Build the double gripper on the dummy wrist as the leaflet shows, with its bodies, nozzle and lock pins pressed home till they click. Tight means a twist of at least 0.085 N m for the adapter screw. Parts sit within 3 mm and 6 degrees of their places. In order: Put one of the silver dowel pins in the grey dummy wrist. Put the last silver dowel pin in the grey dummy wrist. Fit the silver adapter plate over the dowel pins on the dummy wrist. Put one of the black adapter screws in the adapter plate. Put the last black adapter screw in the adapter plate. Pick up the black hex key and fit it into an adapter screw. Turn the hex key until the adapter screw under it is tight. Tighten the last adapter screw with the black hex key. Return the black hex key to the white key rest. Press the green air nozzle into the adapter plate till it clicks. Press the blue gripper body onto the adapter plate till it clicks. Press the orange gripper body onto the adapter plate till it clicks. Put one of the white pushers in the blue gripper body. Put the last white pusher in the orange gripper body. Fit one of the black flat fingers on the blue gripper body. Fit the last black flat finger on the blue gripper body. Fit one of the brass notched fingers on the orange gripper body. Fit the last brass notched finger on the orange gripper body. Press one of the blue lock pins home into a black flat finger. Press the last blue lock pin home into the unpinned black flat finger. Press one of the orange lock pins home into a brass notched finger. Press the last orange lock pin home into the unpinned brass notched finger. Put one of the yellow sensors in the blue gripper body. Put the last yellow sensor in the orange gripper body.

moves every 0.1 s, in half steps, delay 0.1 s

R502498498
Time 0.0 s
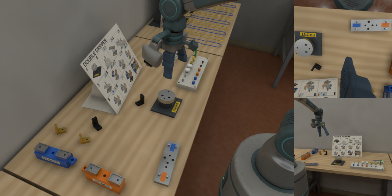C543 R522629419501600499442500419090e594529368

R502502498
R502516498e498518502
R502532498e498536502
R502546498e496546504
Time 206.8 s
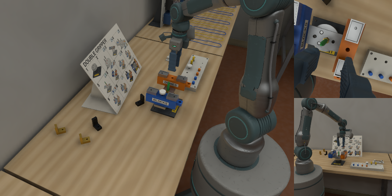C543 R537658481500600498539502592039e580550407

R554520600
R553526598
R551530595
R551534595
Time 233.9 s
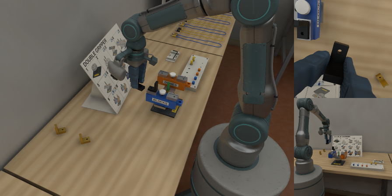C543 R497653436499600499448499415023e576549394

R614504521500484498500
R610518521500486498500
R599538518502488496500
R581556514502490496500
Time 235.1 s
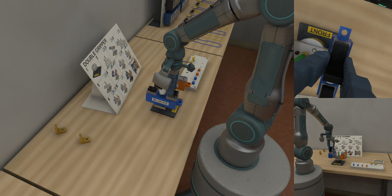C543 R528668442500600500461500408023e585548391

hold
hold
R500498498
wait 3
R500504498
R500510498
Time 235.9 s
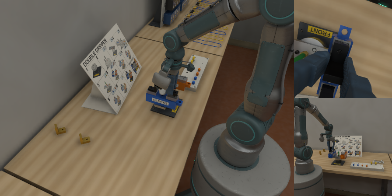C543 R528668442500600499461500408023e585548391

R500512500
R502508498
R502506498
R502504498
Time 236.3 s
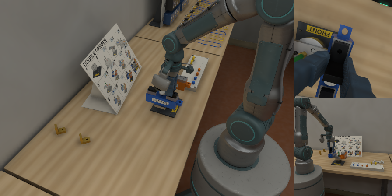C543 R528671442500600499461499408023e584548393

hold
hold
R502498498
hold
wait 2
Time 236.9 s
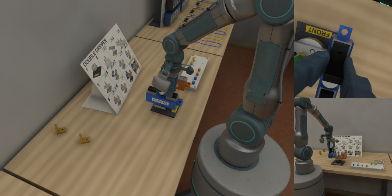C543 R528672442500600499461500408023e583548393

hold
hold
R502498496
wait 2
R502496498
R502498498500500500510
R502498498500500500508
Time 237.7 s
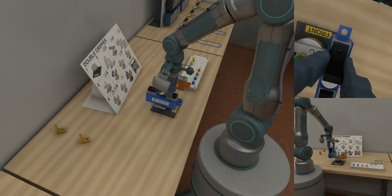C543 R528672442500600500461500408024e583548393

hold
hold
hold
R500498496
hold
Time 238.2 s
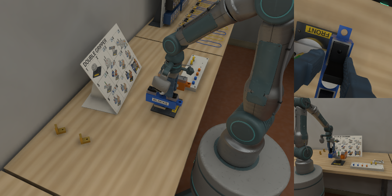C543 R528672442500600499461500408031e583548393

R500498496
hold
hold
hold
R502486498
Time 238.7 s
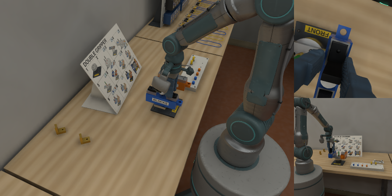C543 R528672442500600500461500408031e583548393

R502476498500500502500
R502472498
R500472498
R500460500
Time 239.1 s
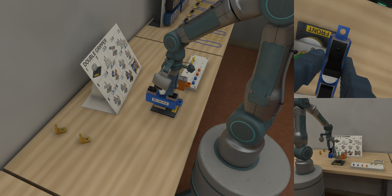C543 R528667441499600499461499408031e586548390

R498448500
R487436493500496500500
R469432485500492500500
R440448472500486498500
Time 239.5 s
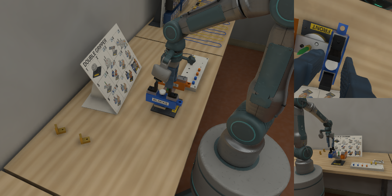C543 R526657441499600500463499407031e590547387

R417470462500482498500
R402492456500478500500
R402506454498478502500
R402518454498478502500
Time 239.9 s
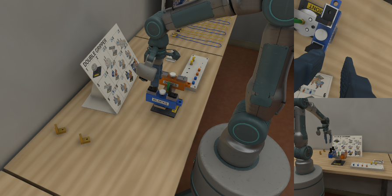C543 R508652433500600500476500403031e585548389

R402526454500478502500
R404530454500476502500
R406534456498478502500
R406538456498478502500
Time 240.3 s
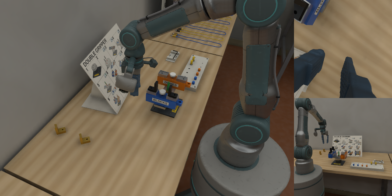C543 R488657424501600500492500400031e570550394

R406542456500478502500
R408542457500478502500
R410544459500478502500
R409548461498480502500
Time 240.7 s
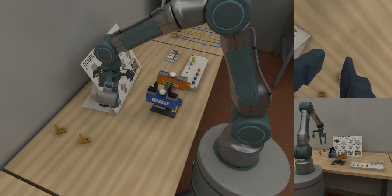C543 R469665415501600500507500400031e552556395

R411552461498480502500
R413556461500480502500
R415558461500480502500
R421560464500482502500
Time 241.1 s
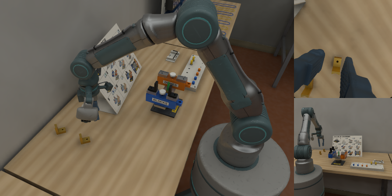C543 R450676407502600500522500402031e535566394

R429562469500482502500
R450558479500488504500
R469550487500492504500
R488528495
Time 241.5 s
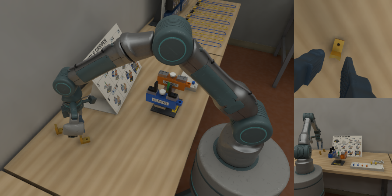C543 R436690401501600500533500405031e519579393

hold
R502498500
hold
hold
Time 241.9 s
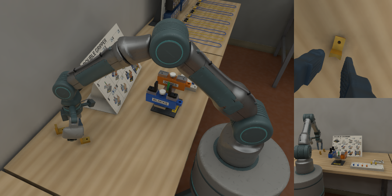C543 R436691400500600500533500406031e518580392

hold
hold
R504496502
hold
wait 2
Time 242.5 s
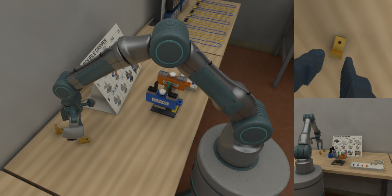C543 R436691400500600500533500406031e518580393

R504512500498500498503
R506528503
R504538502
R504538500
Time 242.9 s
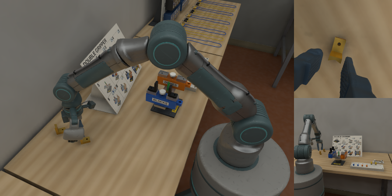C543 R436696401502600499533499406034e517581393

R504534500
R504532500
R502526500
R502522500
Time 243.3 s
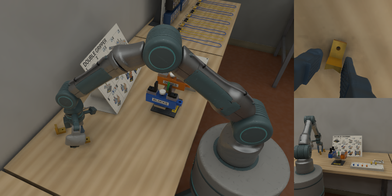C543 R436703401501600499533499406034e514585393

R502516502
R501510506
hold
R502498502
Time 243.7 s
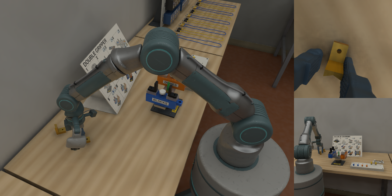C543 R436707401502600499533499406034e512587394

hold
hold
R504498500500500500466
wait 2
R502496500
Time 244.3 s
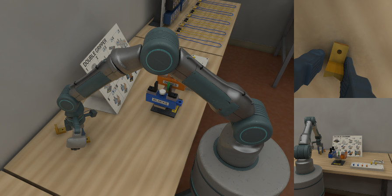C543 R436707401502600499533499406024e512587394

hold
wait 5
R504494500
hold
hold
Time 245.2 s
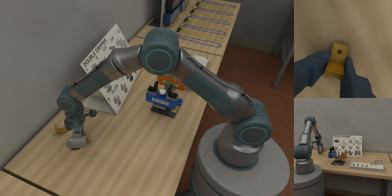C543 R436707401502600499533499406023e512587394

R502496500
hold
R502494500
R502484500500500502500
R504470502
R510448505
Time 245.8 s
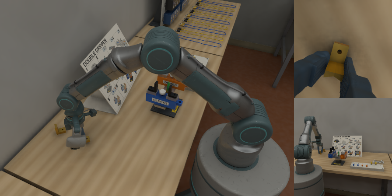C543 R435705401501600499533499406023e513586394

R517428510502502500500
R532410521502506500500
R549406531500510500500
R564410543498512500500
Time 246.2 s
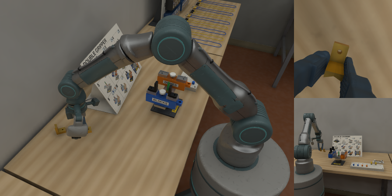C543 R440690405500600500530500405023e520578394

R572418547500514498500
R579426552500514498500
R583434554500516498500
R587438557500516498500
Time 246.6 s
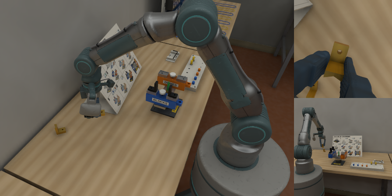C543 R455674415500600499521499402023e535566397

R589444559500518498500
R588448561500518498500
R590452561502518498500
R592456561502518498500
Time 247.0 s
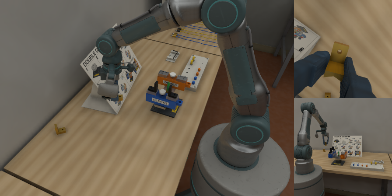C543 R472663427500600499508499400023e551557399

R594460562500518498500
R594464564500518498500
R594468566502518498500
R596472566502518498500
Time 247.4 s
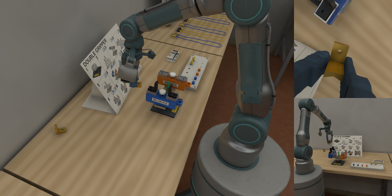C543 R491656440500600499495499400023e566552399

R598474564500518498500
R598480566500518498500
R598486566502518498500
R598492566502520498500
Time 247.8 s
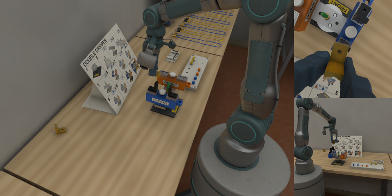C543 R514651455499600499480499402023e579549397

R598500566502520498500
R596512566500518496500
R592526563500518496500
R579548554502516498500
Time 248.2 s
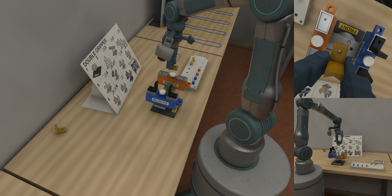C543 R531653467499600498469498405023e582549398

R564564543502512498500
R540566524502508498500
R517556510
R504532500
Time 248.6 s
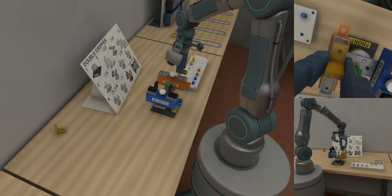C543 R542665475499600499461499408023e581550405

R502510498
hold
hold
hold
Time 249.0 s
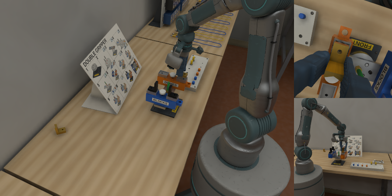C543 R542668476500600499461499408023e581550407

hold
R498498496
R496500496
hold
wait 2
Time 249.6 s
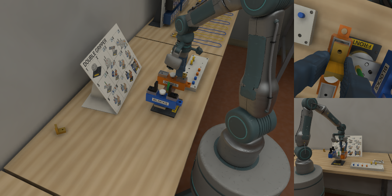C543 R542669475500600499461499408023e580550407

R502504498
R502512496
R500512496
R500508498500500498500
R500506498
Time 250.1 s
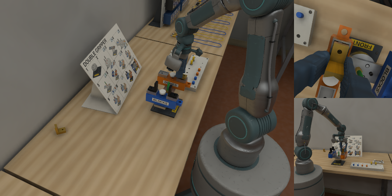C543 R542671475500600499461499408023e580551408

R500506498500500500500
hold
hold
hold
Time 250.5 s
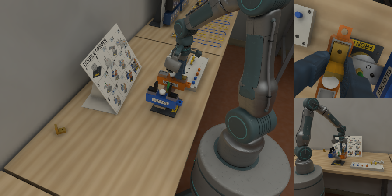C543 R542673475500600499461499408023e579551409

R502498496500500500510
R502498496500500500508
hold
R500498498
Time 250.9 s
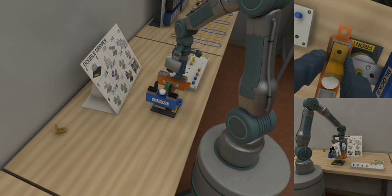C543 R542673475500600499461499408031e579551409

hold
R498498496
R499496494
hold
hold
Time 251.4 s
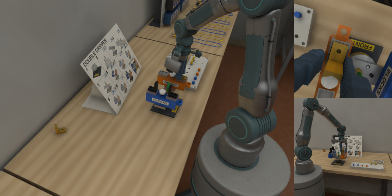C543 R542673475500600499461499408031e579551409

hold
R500484498
R500468498
R502454496
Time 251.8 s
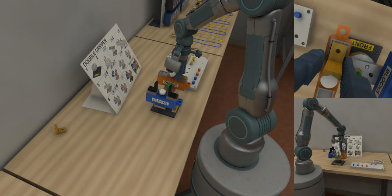C543 R541671475500600499461499408031e580551407

R500444496
R489428493500498500500
R471420485500496500500
R444428472500492500500
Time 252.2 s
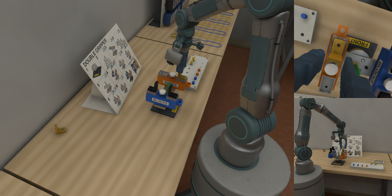C543 R541660474500600499461499408031e582549403

R421444462500488500500
R406466456498484500500
R400484454498484500500
R398498452500484502500
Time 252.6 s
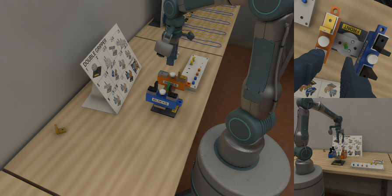C543 R526648468501600500469500405031e581549399

R398504450500484502500
R400510452498484502500
R400514454498484502500
R400518454500484502500
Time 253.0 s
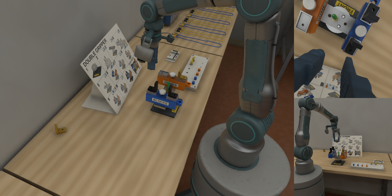C543 R505649458501600500480500402031e573551401

R400522452500484502500
R400526452500484502500
R402528454500484502500
R402528454500484502500
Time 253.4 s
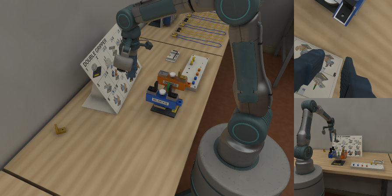C543 R484653448502600500491500400031e560554404

R402530454498484502500
R404534456498484502500
R404536456500484504500
R404536456500484504500
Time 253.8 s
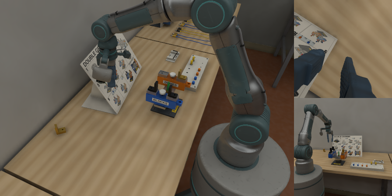C543 R464659439502600499503499400031e545561405

R406538456500484502500
R406540456500484502500
R406542456500486502500
R408544459500486502500
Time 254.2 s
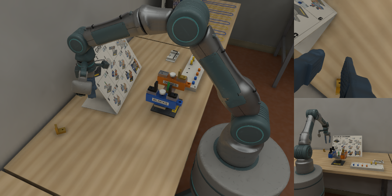C543 R444667430502600500514499401031e529572404

R410546459500484502500
R410548459500484502500
R411550461500486502500
R415554463500486502500
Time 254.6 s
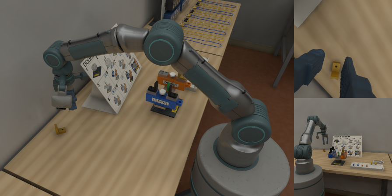C543 R422678420502600500526499403031e509592401

R423556466500488504500
R444552472500490504500
R465544484500494502500
R485524492
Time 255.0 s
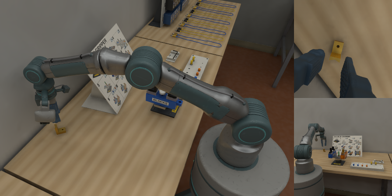C543 R408688413501600500533500406031e501607400

R496510498
hold
hold
hold
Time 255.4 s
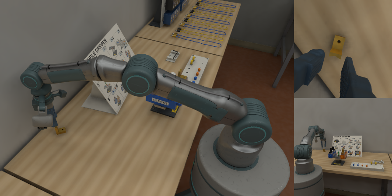C543 R406691412501600500534500406031e499612399

hold
R506496503
R508496503
hold
hold
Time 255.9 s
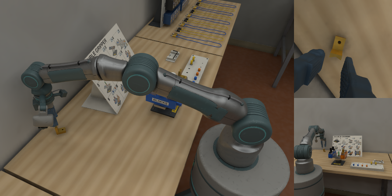C543 R406691413501600500534500406031e499612399

hold
R506512501500498500503
R508528503500496500500
R506538503
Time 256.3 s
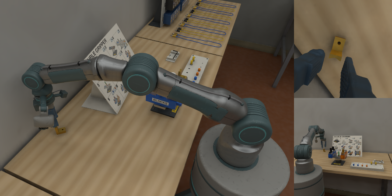C543 R406694413501600500536500407034e499612400

R504536500
R504536498
R504532500
R504526500
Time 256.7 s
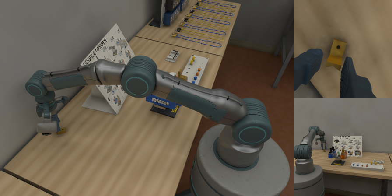C543 R407702413501600500536499407034e498614400

R502520500500500502500
R502514502
R501510506
hold
